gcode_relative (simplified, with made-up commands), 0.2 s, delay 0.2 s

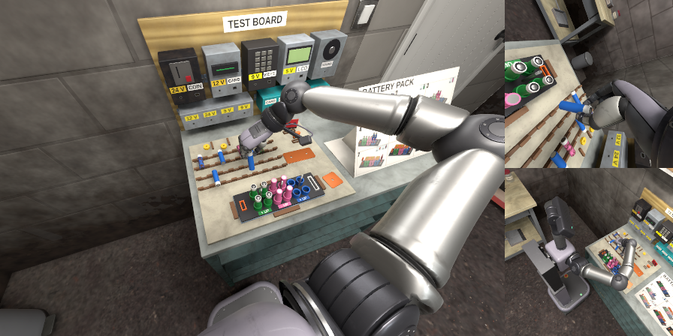R 443 -178 992, 25 2 -97, -2 100 2, 6, tips 12 26 104, 13 53 105, 6 37 57, -8 35 50. Base. Head -25 52. Camera 119 -33 1386, 56 -26 -79, -42 -91 0

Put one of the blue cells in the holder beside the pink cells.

G91 G1 X-23.7 Y-33.6 Z-14.7 A0.6 B-4.0 C4.0 S0.0
